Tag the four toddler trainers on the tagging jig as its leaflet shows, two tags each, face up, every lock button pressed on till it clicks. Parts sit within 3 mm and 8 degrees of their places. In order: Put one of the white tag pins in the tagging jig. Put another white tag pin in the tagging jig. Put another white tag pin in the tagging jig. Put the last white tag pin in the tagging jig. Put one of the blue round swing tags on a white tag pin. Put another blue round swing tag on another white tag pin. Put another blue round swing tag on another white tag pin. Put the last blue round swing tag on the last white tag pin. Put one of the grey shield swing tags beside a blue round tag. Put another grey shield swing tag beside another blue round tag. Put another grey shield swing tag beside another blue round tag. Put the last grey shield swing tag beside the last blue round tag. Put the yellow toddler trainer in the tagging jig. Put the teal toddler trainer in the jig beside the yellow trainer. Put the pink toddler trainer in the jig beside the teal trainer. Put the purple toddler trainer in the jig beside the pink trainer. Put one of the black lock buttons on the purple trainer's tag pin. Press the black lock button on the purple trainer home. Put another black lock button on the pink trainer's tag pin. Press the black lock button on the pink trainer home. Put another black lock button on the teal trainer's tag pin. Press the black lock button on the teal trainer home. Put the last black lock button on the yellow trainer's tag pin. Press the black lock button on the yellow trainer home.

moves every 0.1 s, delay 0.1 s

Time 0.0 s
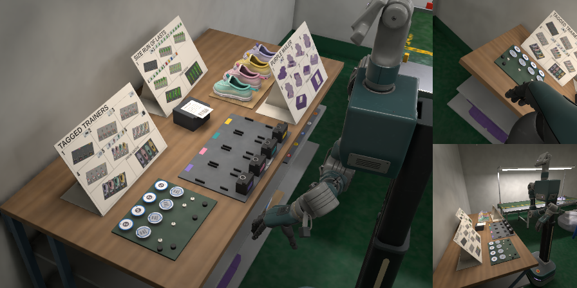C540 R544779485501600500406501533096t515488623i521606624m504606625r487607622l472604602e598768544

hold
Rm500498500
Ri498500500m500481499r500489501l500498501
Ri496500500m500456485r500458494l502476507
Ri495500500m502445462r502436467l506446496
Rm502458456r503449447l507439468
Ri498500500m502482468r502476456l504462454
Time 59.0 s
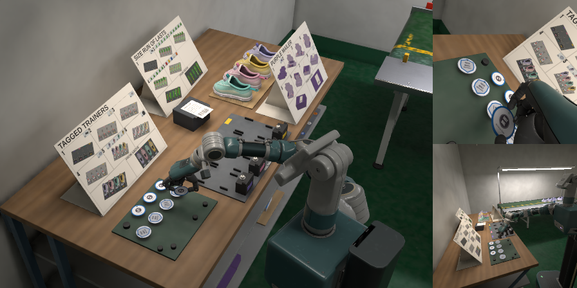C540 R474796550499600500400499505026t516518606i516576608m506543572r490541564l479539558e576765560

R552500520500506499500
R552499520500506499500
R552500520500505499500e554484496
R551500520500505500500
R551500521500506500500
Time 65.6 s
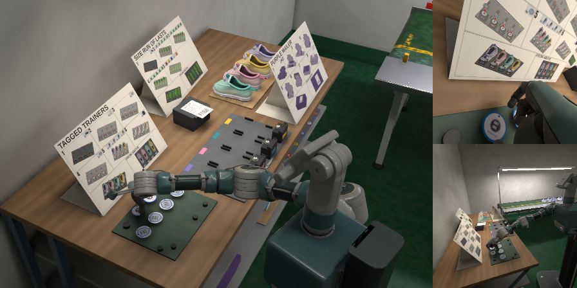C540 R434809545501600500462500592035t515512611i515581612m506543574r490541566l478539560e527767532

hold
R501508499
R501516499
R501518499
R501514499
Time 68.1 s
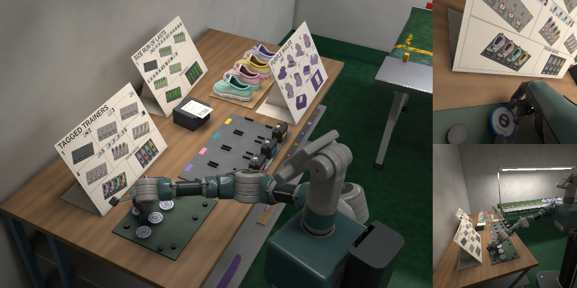C540 R434817545500600500462501592027t517518607i516576607m506543572r490540564l479539558e528771531

R501498499
R500494499
R500491499
R500493499
hold
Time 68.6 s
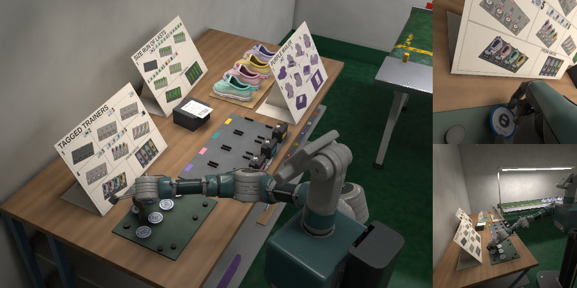C540 R435814545500600500462501592027t517518607i516576607m506543572r490540564l479539558e528770531

hold
R501482499500498500500
R504465501500495500500
R516457507501492500500e515485524
R529463512500490500500
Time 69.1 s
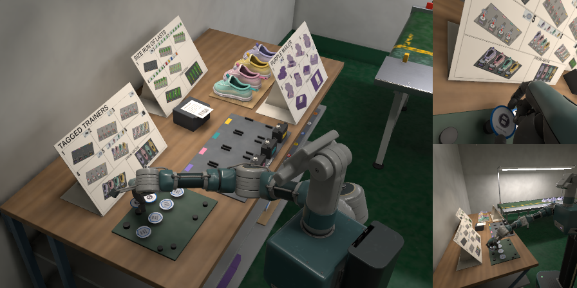C540 R436805545500600500457500591027t517518607i516576607m506543572r490540564l479539558e529767534

R541477519500490500500
R548490522500491500500
R551499523500492499500
R551499523500492499500e554504526
R550500523500492499500e554501522
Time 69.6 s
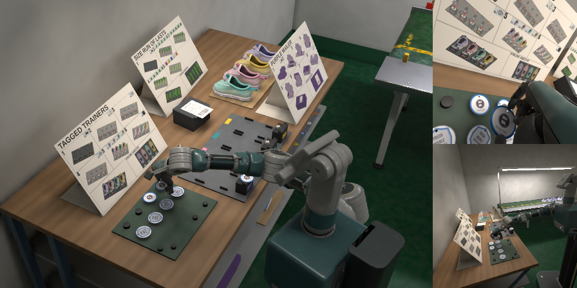C540 R458797557500600500443500582027t517518607i516576607m506543572r490540564l479539558e550768550

R550499523500492500500e556499518
R550500523500492500500e557498514
R550500523500492500500e558496511
R550500523500492499500e557493507
R550499523500492499500
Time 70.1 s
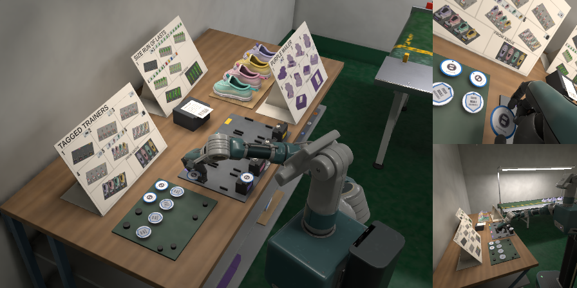C540 R485797570500600500432500573027t517518607i516576607m506543572r490540564l479539558e580767560

R550499523500492499500
R550500523499492500500
R550499523500492500500
R550499523500492500500
R550499523500492499500
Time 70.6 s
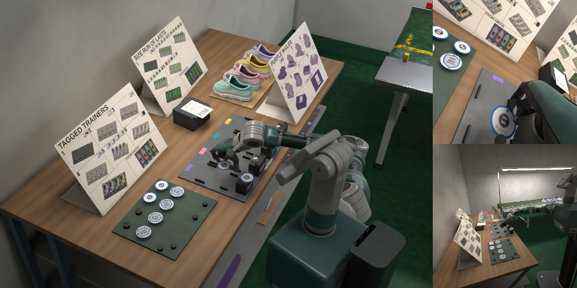C540 R511797583500600500422500562027t517518607i516576607m506543572r490540564l479539558e610761559

R550500524500493499500
R550501523500493500500
R548502522500493500500
R539506518500494500500
R528511512500495500500
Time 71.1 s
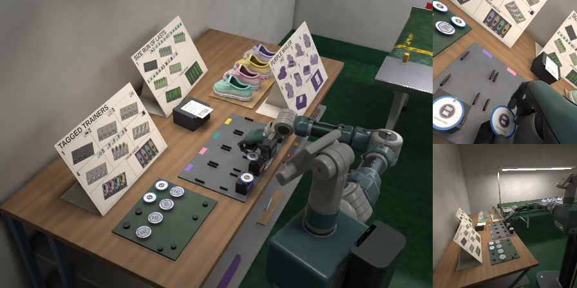C540 R537797596500600500414500551027t517518607i516576607m506543572r490540564l479539558e632748552

R514509506
hold
Rt499500500
R500499498
hold
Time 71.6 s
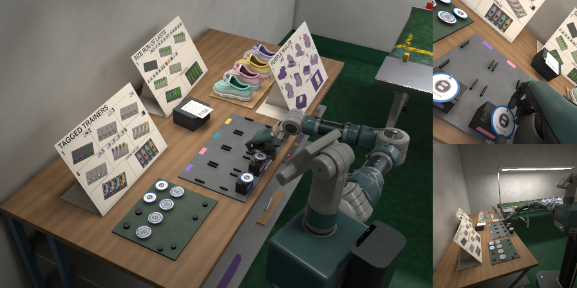C540 R542800599500600500412500548027t516518607i516576607m506543572r490540564l479539558e636745550

R499501499
R498503500
R498505500
R499506500
hold
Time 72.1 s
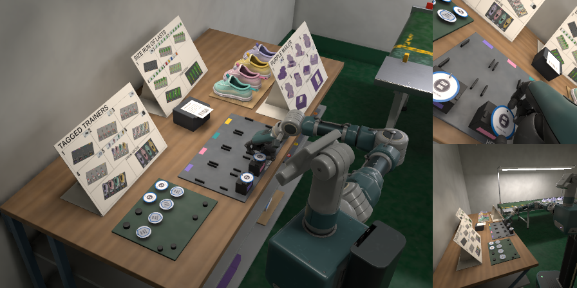C540 R541802599500600500412500548027t516518607i516576607m506543572r490540564l479539558e636746550

hold
Rt500501500
hold
R500500499i500499500
R500504498503500498500
R500506498506499496500
R500505498505499497500
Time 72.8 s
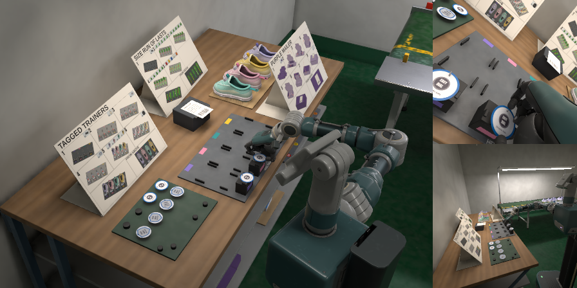C540 R542804599501600501413500549027t516518607i516576607m506543572r490540564l479539558e636746550

hold
hold
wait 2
Rt500499500i500499500
Ri500501500
Rt500498500i500502500
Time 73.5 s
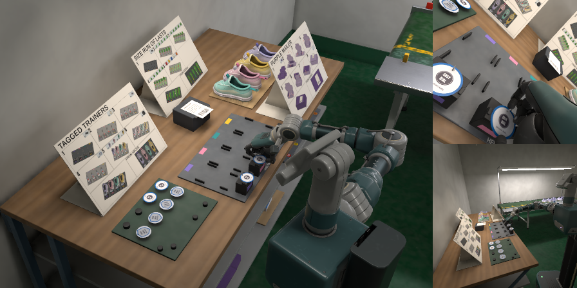C540 R542805599504600506412500548027t516518607i516576607m506543572r490540564l479539558e636747550

Rt499497502i499504502
Rt499495504i499504504m500500501r500500501l500500501
Ri499503504m500500502
Rr500500502
Rl500500501
hold
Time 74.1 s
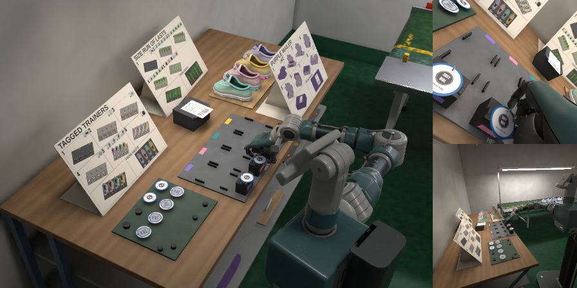C540 R542805599503600506412500548035t515512611i515581612m506543574r490540566l479539559e636747550

hold
R499488498500498500500
R495477497500495500500
R480477491500492500500
R464486485499490500500
R452493481499490500500e467520516
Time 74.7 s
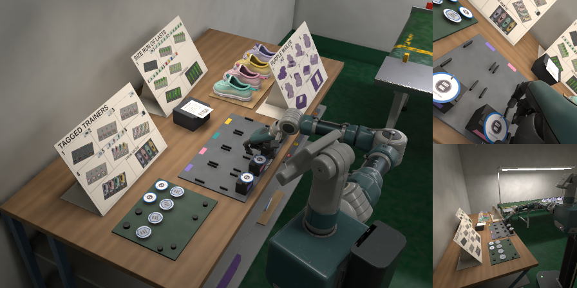C540 R539798598503600506409500542035t515512611i515581612m506543574r490540566l479539560e634747551

R448496479499491500500e462519516
R447498478499491500500
R447500478499491500500
R447499478499490500500
R447499478499490501500
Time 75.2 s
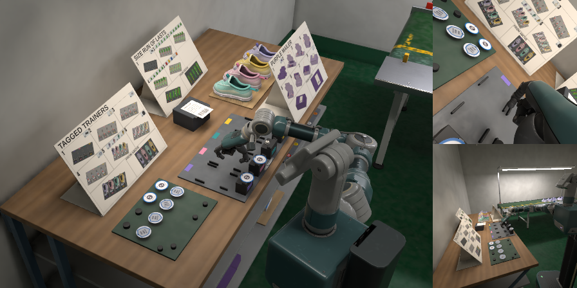C540 R512797588502600504403501525035t515512611i515581612m506543574r490540566l479539560e613758559

R447499478500490501500
R447500479500490501500
R447499479499490500500
R447499479499490500500e449501499
R447499478499490501500
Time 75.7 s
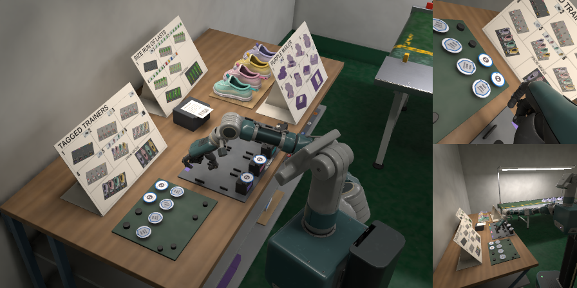C540 R484797577502600502400501507035t515512611i515581612m506543574r490540566l479539560e586764561

R447499478500490501500
R447501478500490501500
R448503479499490501500
R452512480499490500500
R458520483500491500500
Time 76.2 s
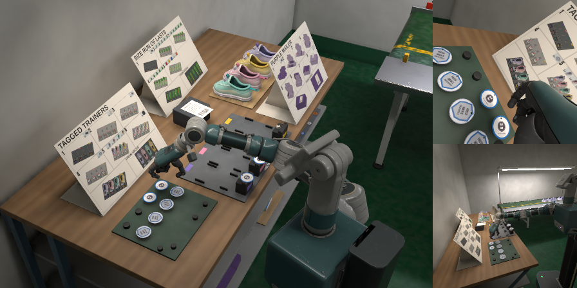C540 R456797566501600500401501488035t515512611i515581612m506543574r490540566l479539560e559763556

R472527488500494501500
R486528493
R496519497
hold
hold
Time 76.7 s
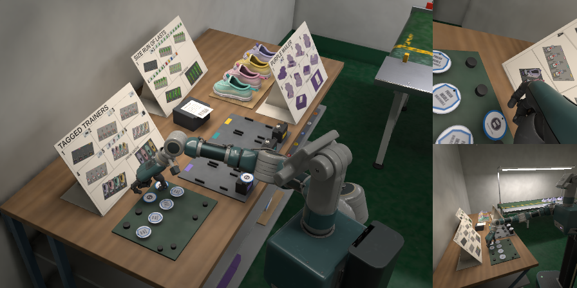C540 R443809560500600500402500479035t515512611i515581612m506543574r490540566l479539560e545766548

hold
R500507499
R499514499500499500500
R499517499
R500513498
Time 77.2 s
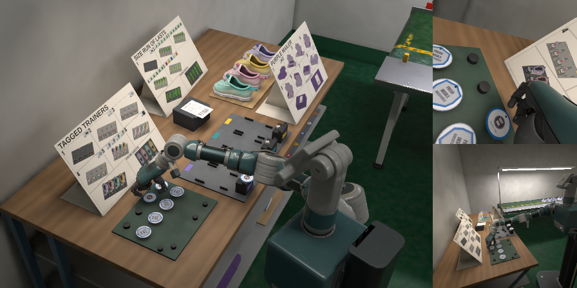C540 R442813561500600500402500478035t515512611i515581612m506543574r490540566l479539560e545768547

R501508499
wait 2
R500499498
Rt501504496i501497496
R500499497t501506496i501495496
hold
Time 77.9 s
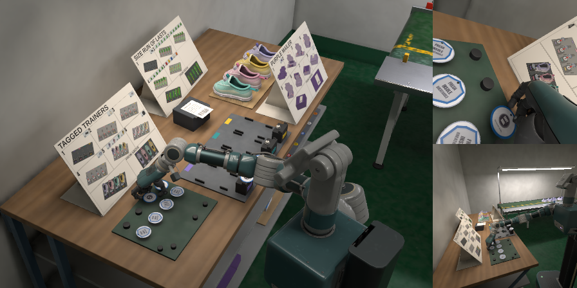C540 R442816561500600500402500478034t515513610i515580611m506543574r490540566l479539560e544769546

R500499498t501504498i501496499
Rt500501499i500499499
Ri500499500m500500499r500500499l500500499
hold
Rm500500498r500500498
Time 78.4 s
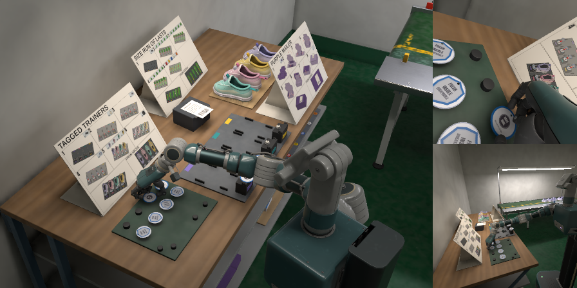C540 R442816560500600500402500478027t516518606i516576608m506543574r490540566l479539559e544769546

Rl500500499
R500498498
hold
hold
R501498499
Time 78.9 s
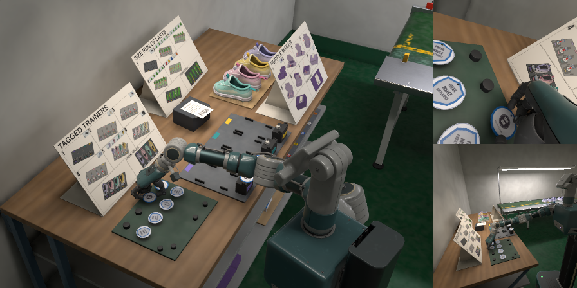C540 R442816560500600500402500478027t516518606i516576608m506543572r490540564l478539558e544769546

R501494499i500499499
R501491499
R500493498
hold
hold
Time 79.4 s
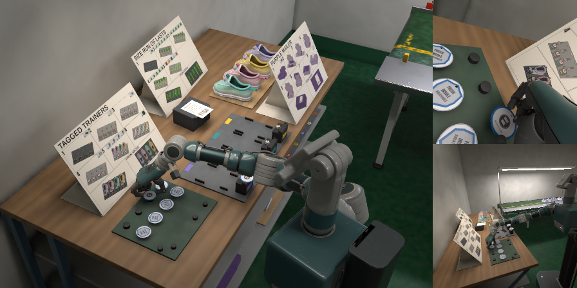C540 R442813560500600500402500478027t516518606i516576607m506543572r490540564l478539558e545768547

hold
R501483499500501500500e501489505
R504466501e504483509
R515458507501502500500
R528464513500503500500
R539477520500503500500
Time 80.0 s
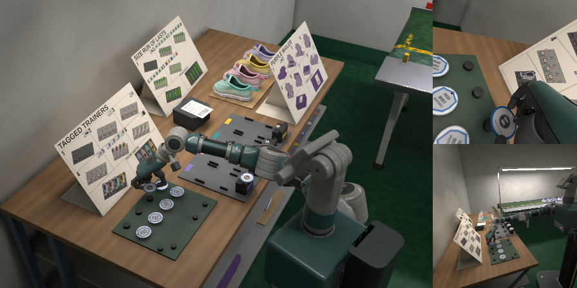C540 R444803561500600500402500480027t516518606i516576607m506543572r490540564l478539558e547763551

R546490523
R548498524500502499500
R548499525
R548500524500502500500
R548500524500502500500e542500507
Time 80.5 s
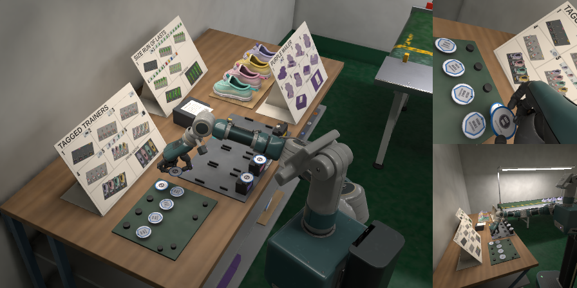C540 R467796574500600500401500484027t516518606i516576607m506543572r490540564l478539558e568764559

R548500525500502499500e540495506
R548499525500502499500
R548499524500502500500
R548500524500502500500
R548500525
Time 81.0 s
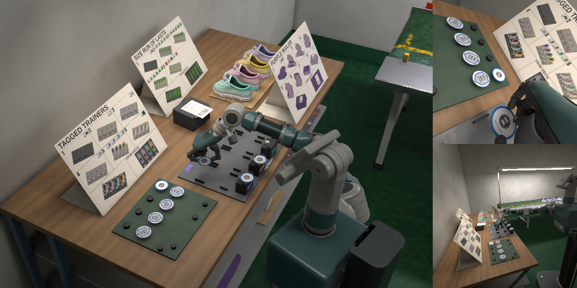C540 R493797588500600501401500488027t516518606i516576607m506543572r490540564l478539558e590762562

R548499525500502499500
R548499525
R548499524500502500500
R548500525500502500500
R548499525500502499500
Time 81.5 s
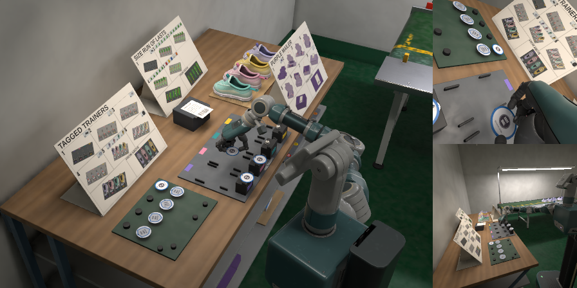C540 R518797602500600500400500491027t516518606i516576607m506543572r490540564l478539558e608760560

R548499524500502499500
R548499524500502499500e518490496
R548500525500502500500
R546501524500502500500
R537508518500502499500
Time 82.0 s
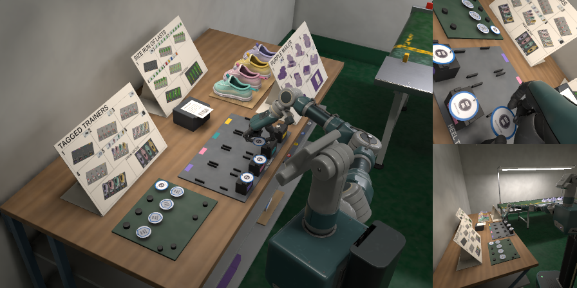C540 R543797616500600500400500495027t516518606i516576607m506543572r490540564l478539558e619755558

R525511512
R513508506
R505503501500500500500
hold
hold
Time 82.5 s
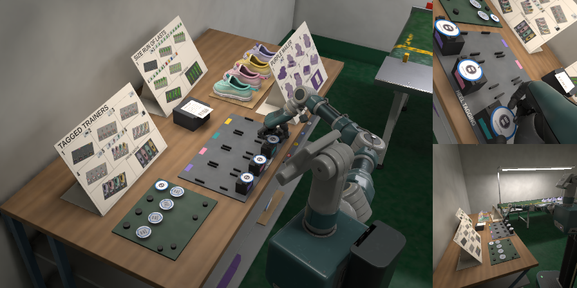C540 R555800623500600500400500497027t516518606i516576607m506543572r490540564l478539558e620755557

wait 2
R498500498
R497501499
R497504499
R498505499
hold
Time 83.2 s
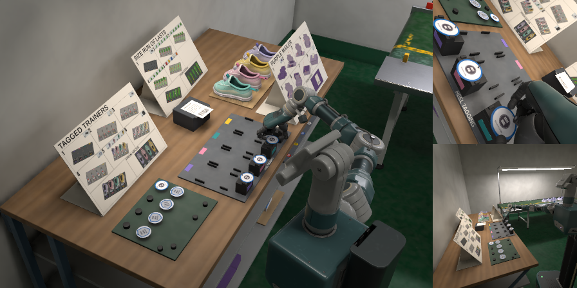C540 R554801623500600500400500497027t516518606i516576607m506543572r490540564l478539558e620756557

hold
hold
R500504499
R500508499
hold
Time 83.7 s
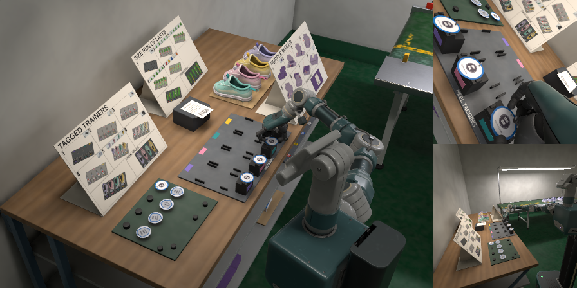C540 R554804623500600500400500497027t516518606i516576607m506543572r490540564l478539558e619757557

hold
hold
hold
hold
Ri500499500
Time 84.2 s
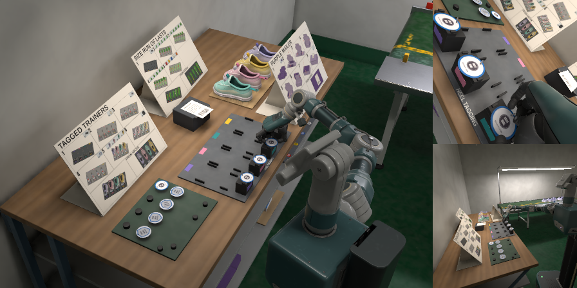C540 R554805623500600500400500497027t516518606i516576607m506543572r490540564l478539558e619757557

hold
Rt500499500i500501500
Ri500502500
Rt500497502i500503501
Rt499495504i499504504m500500501r500500501l500500501
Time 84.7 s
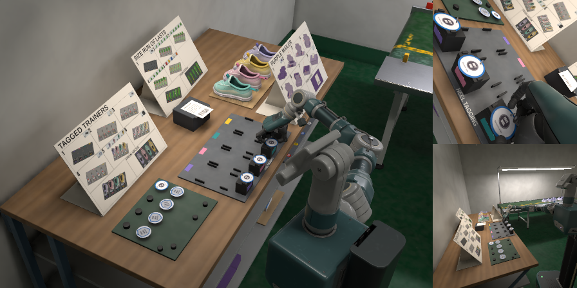C540 R554805623500600500400500497028t516517607i516577607m506543572r490540564l478539558e619757557

Rt499496504m500500502
Ri499502503r500500502
hold
hold
R499488498
R496477496l501500501
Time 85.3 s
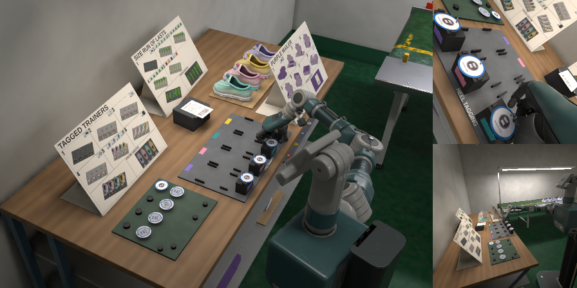C540 R554804623500600500400500497035t515513611i515581612m506543574r490540566l478539559e619757557

R480477489
R463485481
R451492477e485503505
R450496477e483503505
R450498477
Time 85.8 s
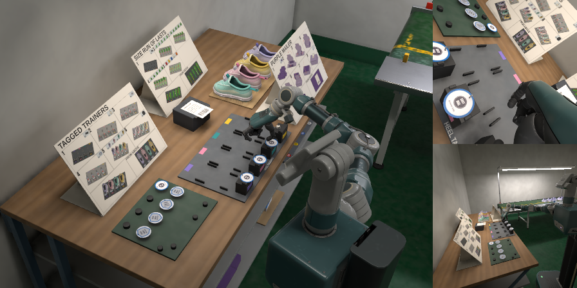C540 R538796616501600500400501497034t515513611i515581612m506543574r491540566l479539560e616756558

R450499476
R450499476
R450499476
R450499476500501501500
R450499476
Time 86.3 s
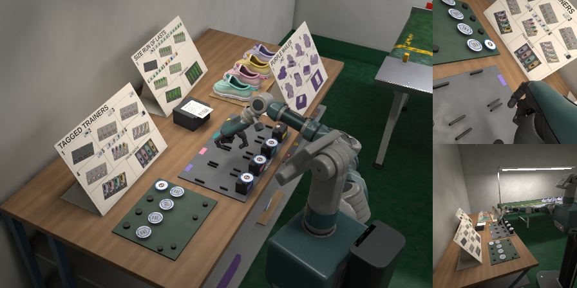C540 R512796604501600500400501497034t515513611i515581612m506543574r491540566l479539560e603760561

R451499477
R450499477
R450500476e463501500
R450499476
R451499477
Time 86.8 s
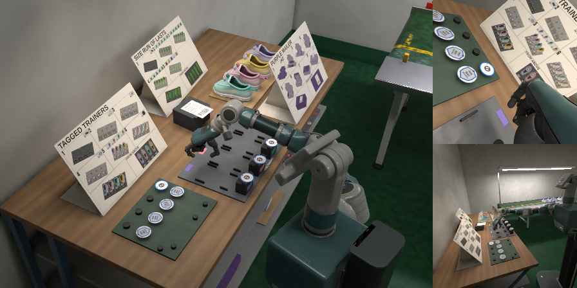C540 R486796592501600499400501498034t515513611i515581612m506543574r491540566l479539560e585762562

R451500476
R451501476
R451504477
R455512479
R462521481
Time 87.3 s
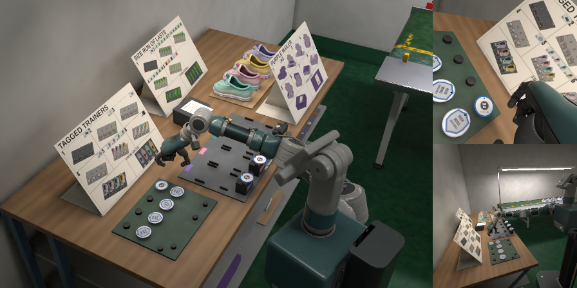C540 R460798580501600499400501497034t515513611i515581612m506543574r491540566l479539560e562762558

R476527487
R488527493
R497517497
R500506499
R500499499
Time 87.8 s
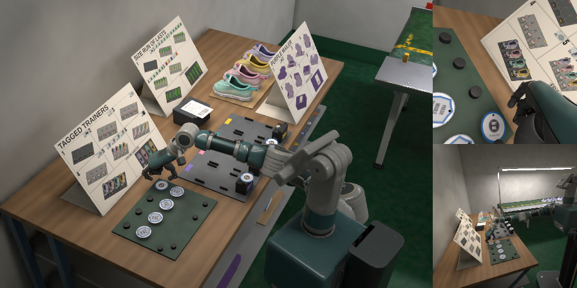C540 R451809576501600500400501498034t515513611i515581612m506543574r491540566l479539560e552766552

hold
R500500498
R502507498500499500500e501500500
R503514498500498500500
R503516498
R502514498
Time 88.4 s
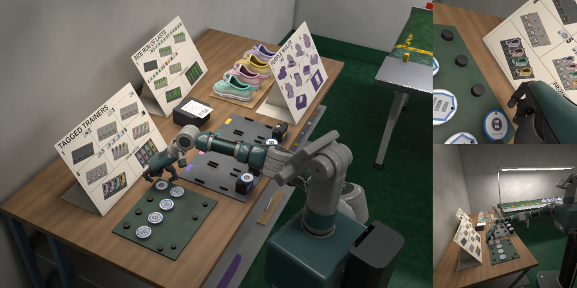C540 R451812576500600500400500496034t515513611i515581612m506543574r491540566l479539560e552766552

R501508498
hold
hold
hold
Rt501505496i501495496
R500500499
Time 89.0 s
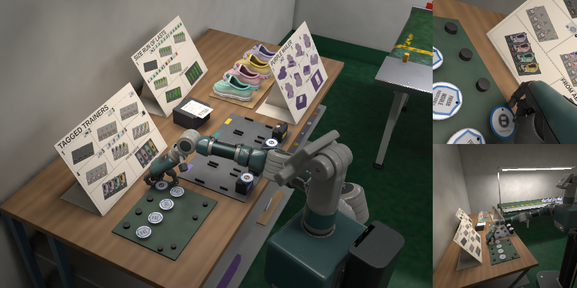C540 R451816576500600500400500496034t515513611i515581612m506543574r491540566l479539560e553768552

hold
Rt500503499i500497499
Rt500501499i500498499
Rm500500499r500500499l500500499
hold
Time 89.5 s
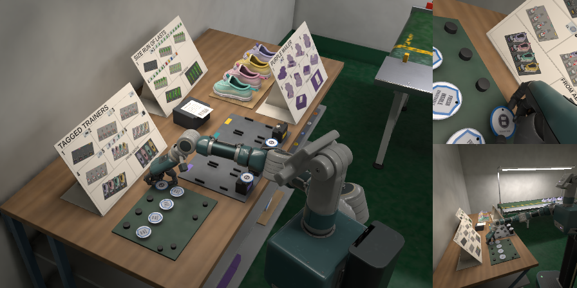C540 R451816576500600500400500496027t516518607i516576608m506543574r491540566l479539560e553768551

Ri500499500m500500498r500500498l500500498
hold
hold
hold
hold
R501498498
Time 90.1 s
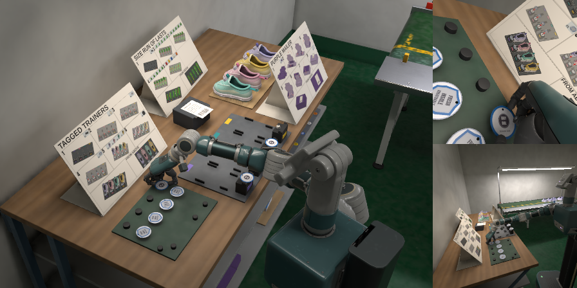C540 R451816576500600500400500496027t516518606i516576608m506543572r491540564l479539558e553768551

hold
hold
R500499499
R500496499
R500492499
R500491498
